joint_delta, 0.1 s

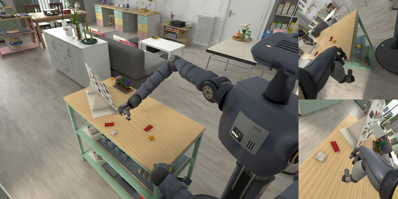R joints -2 91 -35 95 41 -53 103, 385 -645 80, 0 0 -100, 35 -94 -1, 25, tips 16 19 106, 16 74 108, 7 44 74, -10 40 66, -22 39 59. L joints 67 7 -94 85 98 -57 -57, 368 -130 89, 0 0 -100, 59 81 0, 24, tips 17 -19 107, 16 -74 108, 6 -43 74, -10 -40 66, -21 -39 59. Torso joints 829. Base. Camera 658 268 893, -37 -73 -57, -90 43 3

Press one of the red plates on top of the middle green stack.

R578374548403470381445500t500500500i499500500m500500499l501500500 L500500500499501499499501t500500500i500500500m499499499r500500500l501500500
